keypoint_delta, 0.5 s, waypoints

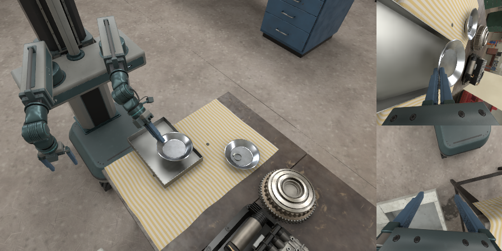R -506 919 490, 0 100 1, 94 0 33, 80. L -102 844 568, 59 69 -42, 65 -72 -25, 3. Camera 1673, 1 79 61, 100 -1 0

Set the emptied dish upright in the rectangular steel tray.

R500500500 L459500501506504518514498518
